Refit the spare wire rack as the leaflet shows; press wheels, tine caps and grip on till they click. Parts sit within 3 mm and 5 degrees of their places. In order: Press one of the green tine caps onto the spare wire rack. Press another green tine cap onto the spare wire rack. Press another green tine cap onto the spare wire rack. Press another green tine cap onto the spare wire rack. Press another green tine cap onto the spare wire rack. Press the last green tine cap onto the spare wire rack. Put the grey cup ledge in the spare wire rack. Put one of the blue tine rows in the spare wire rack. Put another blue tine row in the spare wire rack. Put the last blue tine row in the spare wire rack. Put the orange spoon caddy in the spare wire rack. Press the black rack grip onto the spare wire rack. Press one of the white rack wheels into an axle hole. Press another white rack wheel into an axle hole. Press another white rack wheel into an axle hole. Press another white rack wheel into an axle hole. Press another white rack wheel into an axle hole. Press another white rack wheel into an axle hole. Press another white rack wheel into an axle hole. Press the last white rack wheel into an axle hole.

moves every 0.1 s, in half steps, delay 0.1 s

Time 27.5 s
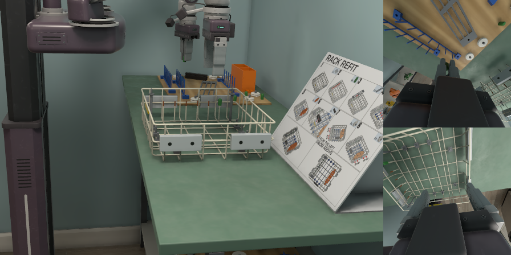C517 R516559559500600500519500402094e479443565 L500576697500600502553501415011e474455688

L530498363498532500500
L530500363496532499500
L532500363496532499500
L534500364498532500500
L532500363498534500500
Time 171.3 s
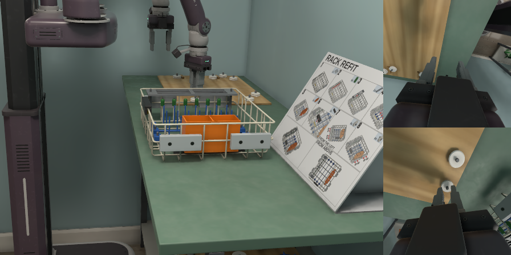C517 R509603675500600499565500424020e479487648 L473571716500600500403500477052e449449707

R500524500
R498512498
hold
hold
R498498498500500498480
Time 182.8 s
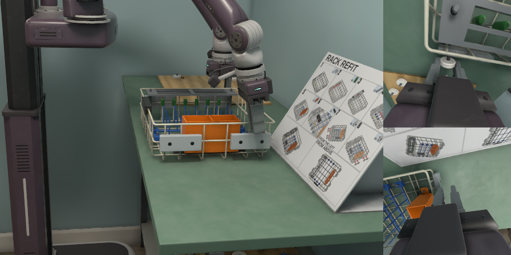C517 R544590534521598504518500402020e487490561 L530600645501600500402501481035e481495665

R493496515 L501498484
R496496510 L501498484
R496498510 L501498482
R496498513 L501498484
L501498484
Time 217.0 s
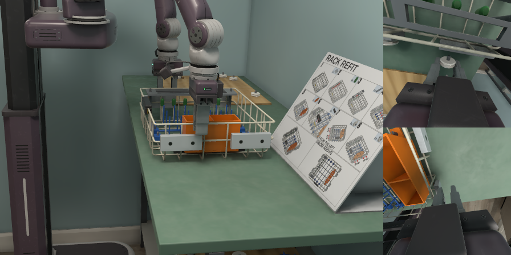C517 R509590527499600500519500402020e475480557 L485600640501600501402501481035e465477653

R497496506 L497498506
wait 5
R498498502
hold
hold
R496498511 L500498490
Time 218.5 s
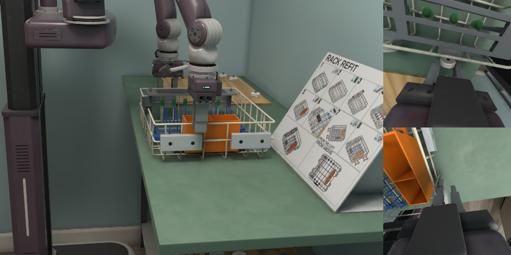C517 R508590530499600499520499402020e475479559 L485600636501600500402501480035e464478651

R497498508 L501498480
R496498511 L501498482
R496498513 L501498484
hold
hold
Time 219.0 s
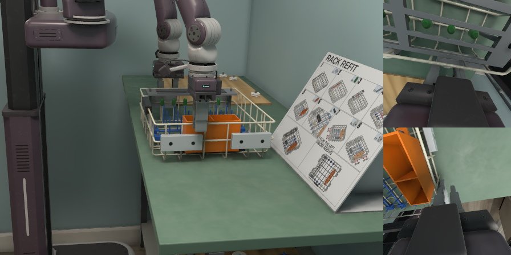C517 R508590530501600498520498402017e475478560 L486600633500600501402500480035e464478650

hold
R492500509 L501498492
R493500505 L500498498
R494500501 L497498506
R494498497 L496498511496500497500
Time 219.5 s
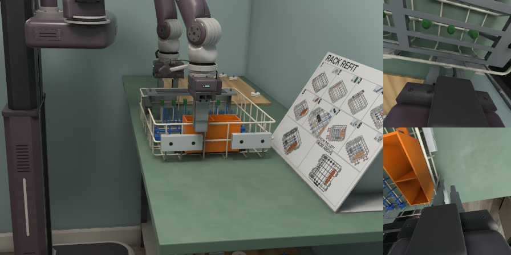C517 R509590530501600498520498402019e475478560 L486600633500600501402500480035e464478650

hold
L496498511
hold
hold
hold
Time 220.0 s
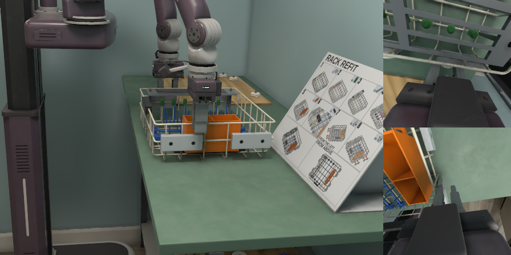C517 R508590529500600500520500402020e475478559 L486600633501600499402501481035e464478651

R498498502
hold
hold
L496498510500500500510
L496498510500500500509
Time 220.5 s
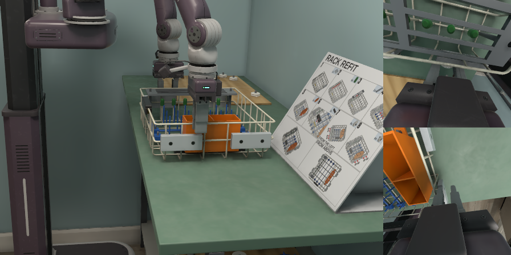C517 R508590529500600500520500402020e475478559 L486600633501600499402501481035e464478651

hold
hold
hold
hold
hold
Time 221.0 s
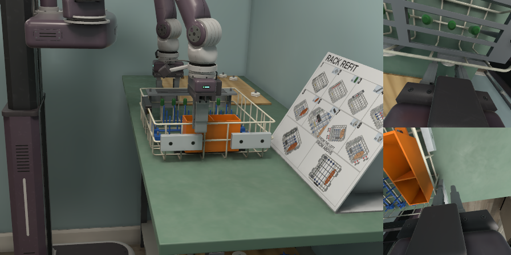C517 R508590530500600500520500402020e475479559 L485600634501600499402501481044e464478651

hold
hold
R499492496 L496496510
R499484492 L495490515
R501456496 L497466516
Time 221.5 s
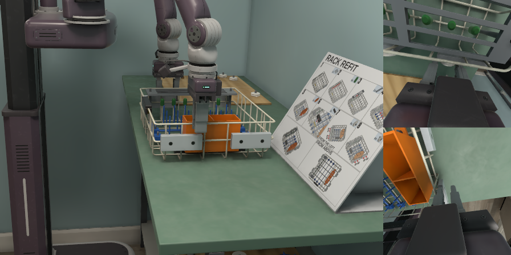C517 R508590529500600500520500402020e475478559 L485600635501600499402501481044e464477651

R505430509 L501436516500498500500
R519434540500498498500 L507400528500496498500
R534460571501496494500 L511378544502494500500
R552482598501494492500 L517378556502492500500
R562492612503494492500 L520398560502490502509
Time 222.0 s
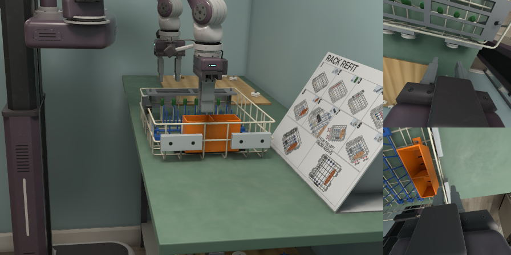C517 R513578535502600500521499402020e474469565 L487580641502600499402502478044e459461660

R566498621504494490500 L520434560502490502500
R568500623504492489500 L520466560502490500500
R566500625504492489500 L520488562502492500500
R566498625506492491500 L520496562502490500500
R566496625506494491500 L520498562498490498500
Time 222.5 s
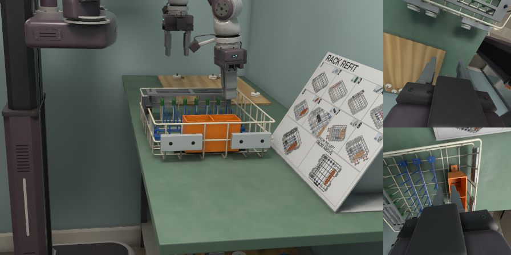C517 R530577566510600501527499404020e480468581 L492565657501600500405501470053e455450673

R566498625504494489500 L520498560492490497500
R563498618504492489500 L519498552475492490500
R560496612506492491500 L520496546458492483500
R555496607506494491500 L521494542447492477500
R553496605504494490500 L522492536440494471500
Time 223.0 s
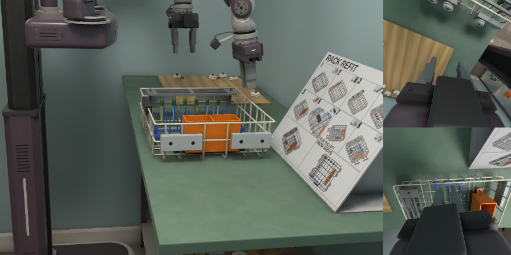C517 R547577596517598505533499405020e487471597 L498565671508598483407501462053e456449687

R553498605504494490500 L523488532438494469500
R560498612506494489500 L523486528446494474500
R565498619506494489500 L519488520459496481500
R566498621506492489500 L508494510478498488500
R564498621504492490500e515528533 L502496502e485520505
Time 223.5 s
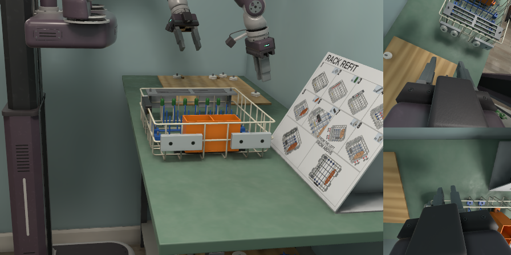C517 R562577625524597509537499407020e493479611 L503563679529575441410501457053e452460705

R559496614504494490500e523568555 Le486514498
R552496598504494490500
R537498569
R520500538503498494500
R507498516
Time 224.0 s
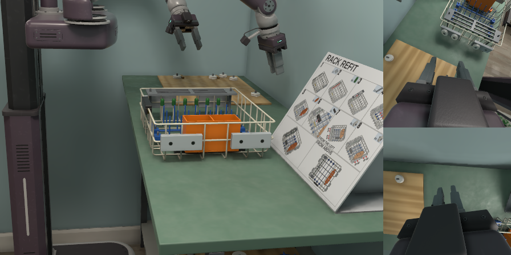C517 R576577651529595513542499409020e499494624 L504562680531572438410502456053e449462705

hold
hold
R498498498
hold
hold
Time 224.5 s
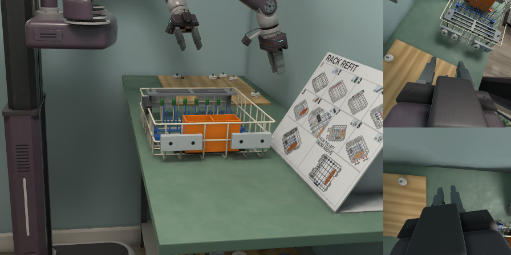C517 R578577654531594514543499409020e499496625 L504562680531572438410502456053e449462705

R498498500
hold
R496498497
L498498498
hold
R498498498 L498500498
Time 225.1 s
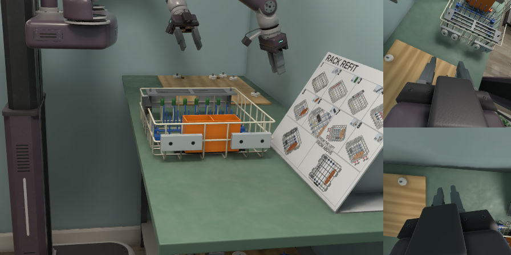C517 R578577653531594514543499409020e499496625 L504562680531572438410501456053e450462705

hold
hold
B500505500
B500516500
B500530500
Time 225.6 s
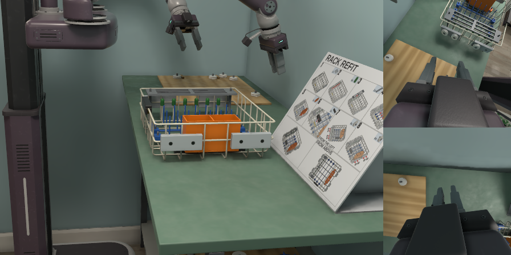C517 R578577654531594514543500409020e499496625 L504562680531573439410502456053e450462706

B500543500
B500553500
B500560499
B501562499
B501561500
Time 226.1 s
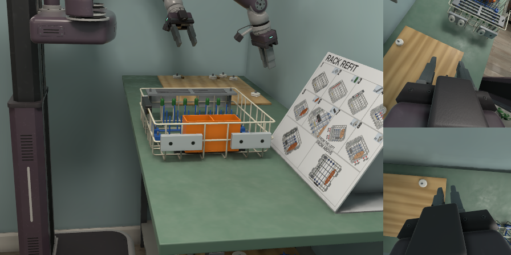C517 R573577680531594514542499409020e495496648 L499563706531572438410501457053e445462728

B500555500
B500547500
B500536500
B500522500
hold
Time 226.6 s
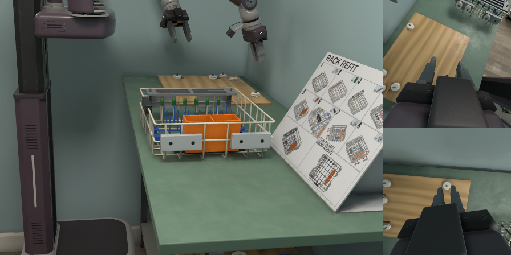C517 R568577705531594513542499409020e490496674 L494562731531572438410501457053e441462755

hold
hold
hold
hold
hold
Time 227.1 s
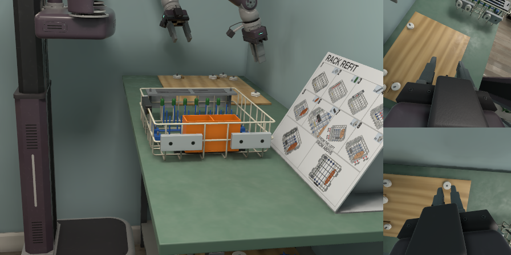C517 R569577704531594514542500409020e490496676 L495562730531573439410502457053e440462757

hold
hold
hold
hold
R499510504
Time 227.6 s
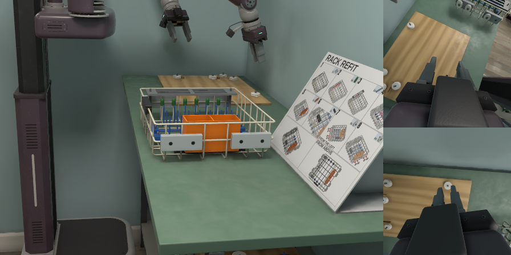C517 R568577705531594514542499409020e490496677 L494562731531572438410501457053e440462757

R501528508
R501558506
R498582502
R498586500
R498574498
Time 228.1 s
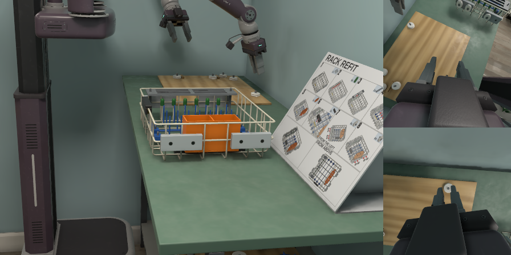C517 R569591706530594513542499409020e491506677 L494562731531572438410501457053e440462757

R496546497
R496520499
hold
hold
hold
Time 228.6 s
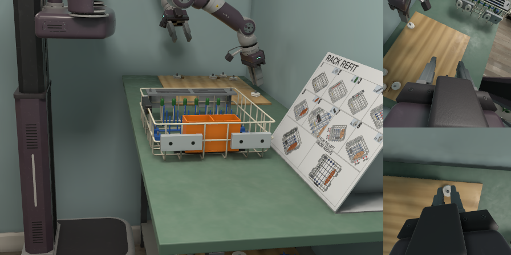C517 R569599706531594514542499409020e491516678 L494562731531572438410501457053e440462757

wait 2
R498514500502498500500
R496530501
R496534501
R496524499
R496514497
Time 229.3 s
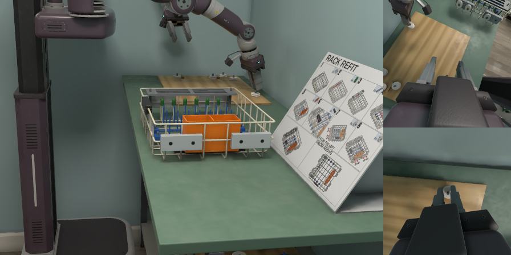C517 R569604706530594515543500410020e491522677 L494562731531572438410501457053e440462757

R496502499500500498500
R496498499
hold
hold
R498496498500500500480
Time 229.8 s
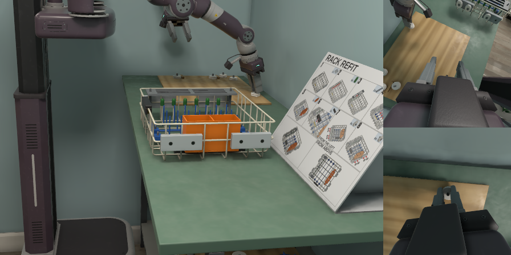C517 R569607706531594515543500410020e491524677 L494562731531572438410501457053e440462757

hold
hold
R496498499
hold
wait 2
R486486502504500501500
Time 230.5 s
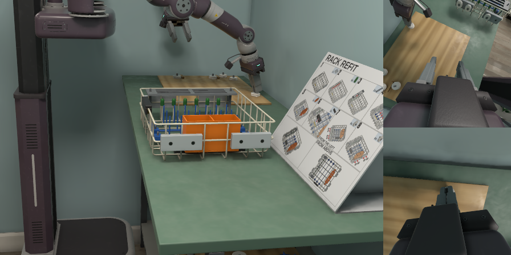C517 R569607706531594515543500410006e491524677 L494562731531572438410501457053e440462757

R472472507508500503500
R447444515515500509500
R422424519522500514500
R403402524528500517500
R379382530535498520500
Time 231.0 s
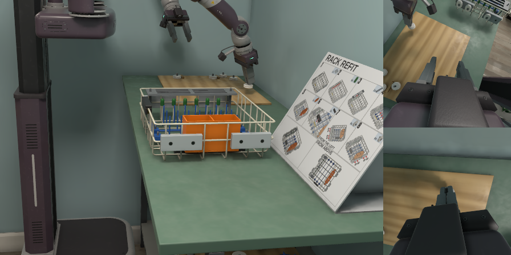C517 R559597709527593524542511410006e488504676 L495563731531572438410501457053e440462757

R364374534541498523500
R358388536545498524500
R358416536547498522500
R360450537547498520500
R370476535543498520500
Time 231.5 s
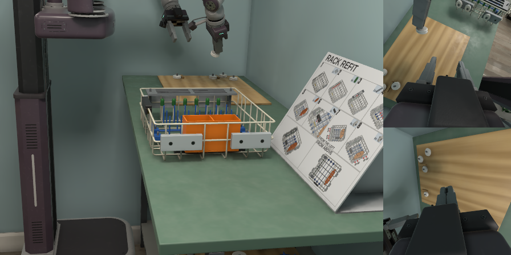C517 R525570717513583554537547420006e469474669 L494562731531572438410501457053e440462757

R389488530538498517500 L496498497500502500500
R417492520529498511500 L495500495
R453494512517498507500
R481496505508498503500 L496502497
R494498501
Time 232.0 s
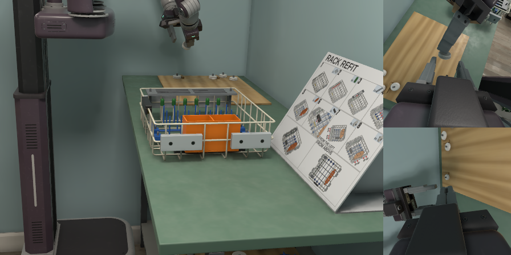C517 R500566723503566575530571436006e458473666 L494563730530572438409501458053e441462757

hold
hold
hold
hold
L498498500
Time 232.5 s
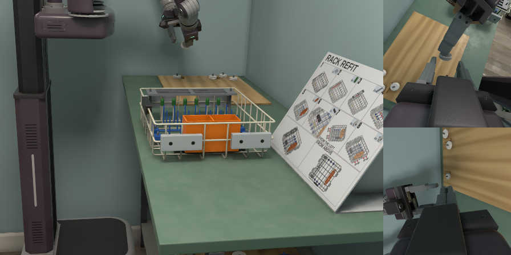C517 R499566723503565576529572437006e458473666 L494563730530572438409501458053e441463757

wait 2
L505508495
L512520490
L515528482
L512528478
L505520483500500498500
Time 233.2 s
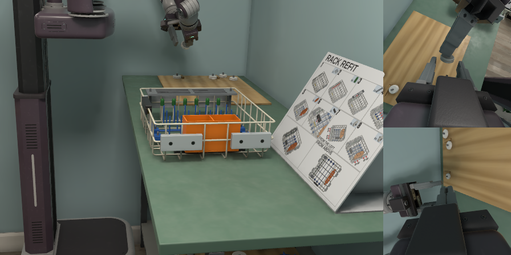C517 R499566723503565576529572437006e458473666 L496567729530572438409501458053e444466756

L499508492
hold
hold
hold
L500498500500500500460
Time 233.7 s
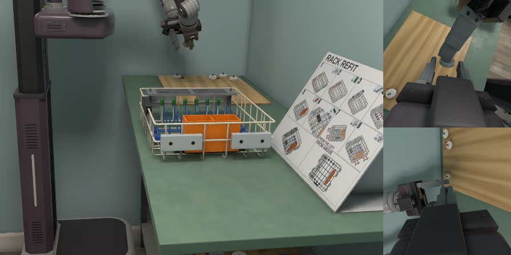C517 R499566723503565576529572437006e458473666 L497569726530572438409502458053e445468755

L500498498500500500460
L498498498500500500460
L496498499500500500490
L496498499500500500490
L498498500500500500490
hold
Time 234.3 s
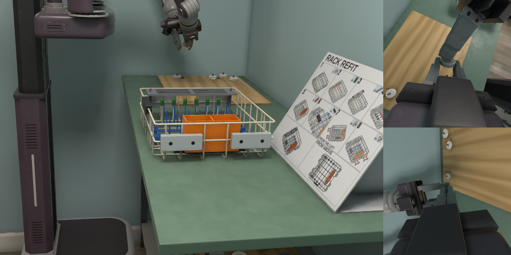C517 R499566723502565576529572437006e458473666 L497569726530572438409502458035e445468755

hold
hold
hold
hold
R498498500500500500514
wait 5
R502488488
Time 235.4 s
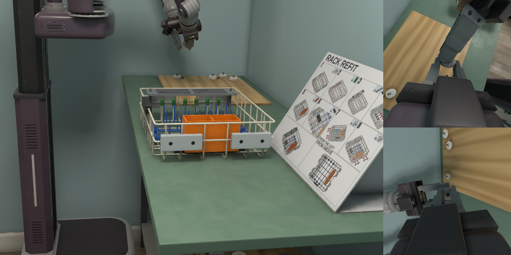C517 R500566723502565576529572437020e458473666 L497569726530572438409502458035e445468755

R506478475 L494500497504500503500
R507476461498500500500 L486502485515502509500
R501484447494500499500 L474504473527506519500
R495492422488502500500 L456506458543510532500
R491500401484502501500 L446508450556512540500
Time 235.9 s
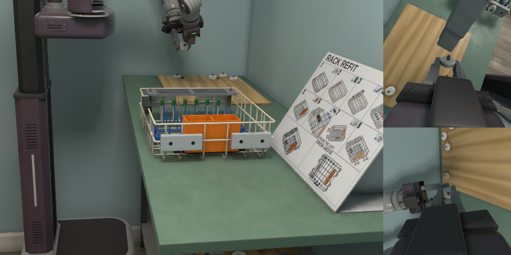C517 R501562716503567575530571436020e457470662 L495570724524580445409499459035e445465751

R489504385481502503500 L445504444564512541500
R489506374479502503500e505462456 L445502442562514539500e523478437
R488506366477502502500 L445502442559516533500
R485504361475502502500 L445500442555518524500
R484504359473504502500 L444498436540518515500
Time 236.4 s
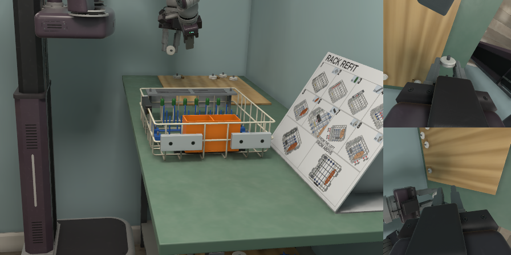C517 R499563686504577563527560425020e456462651 L482571709489599493407487467035e450458727

R482504357473504503500 L445498430521514510500
R484504359473502503500 L448500424504512501500
R486504360473502503500 L452500423490512488500
R486504358473504503500 L458500428481510481500
R482504357473504503500 L464500437478508476500
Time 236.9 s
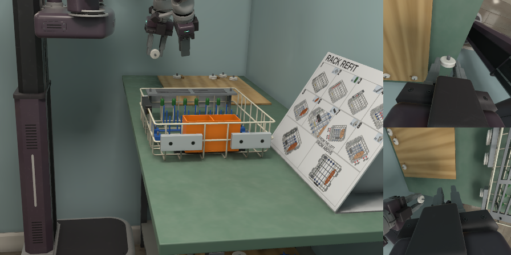C517 R496563649504589546525544413020e453458638 L469571690487598512403490477035e444460709

R482502357473502503500 L474502453481506479500
R484500357473502503500 L486506475488504488500
R486502358473504503500 L495510493
R486502356473504505500
R486500358475504506500
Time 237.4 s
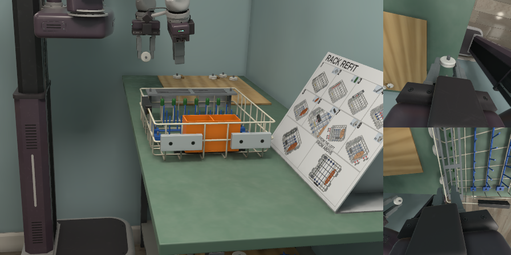C517 R492564611504596526521525406020e452459626 L463573679501600500401501483035e436458707

R484500357475502504500
R484508359473502503500
R485520365475504504500
R488542390479504503500
R492564428486502502500
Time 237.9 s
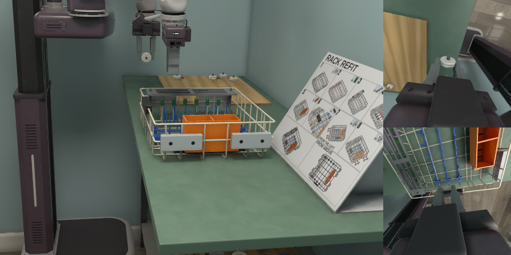C517 R489566574501600507518507402020e453465612 L464573679501600500401501483035e436458707

R494560462490500500500 L500500502
R498536487
R498512500
hold
R498498502
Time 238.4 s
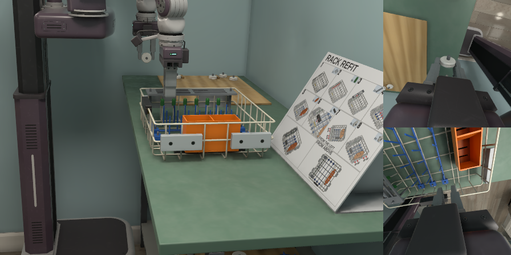C517 R488578564500600500517500402020e455474605 L464573679501600500401501483035e437458707

L498498500500500498500
L498498500
hold
hold
hold
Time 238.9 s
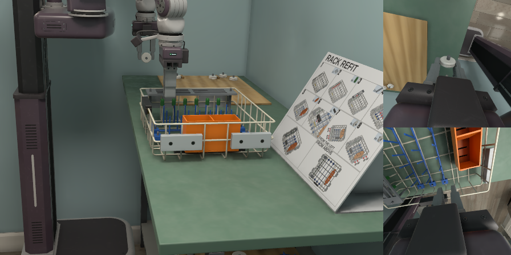C517 R488578564500600500517500402020e455474605 L464573679502600500401502483035e436458707

hold
R499498506 L497500506
hold
hold
hold
B500497500
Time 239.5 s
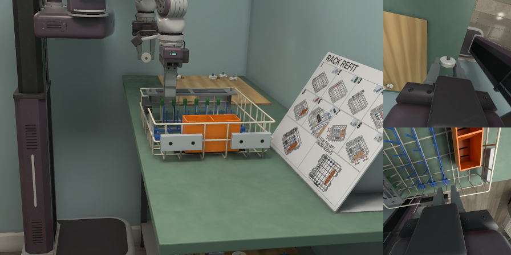C517 R488578565500600500517500402020e455474606 L464573679502600500401502483035e436458707

B500488500
L500498500 B500475500
B501463500
B501453500
B501447500
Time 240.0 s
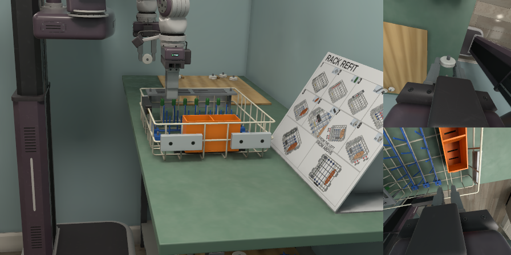C517 R491578554500600499517499402020e457475596 L466573669502600500401502483035e438458698

B501446500
B501449500
B500455500
B500464500
B500476500
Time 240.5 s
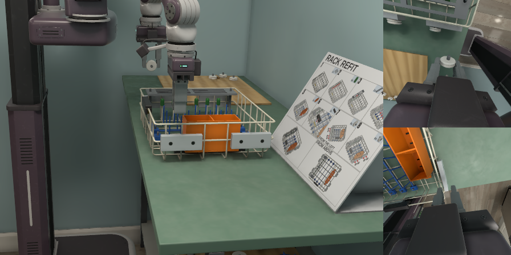C517 R496578527500600500517500402020e462474570 L471573642502600501401502483035e443457672

hold
L497498508
hold
hold
hold
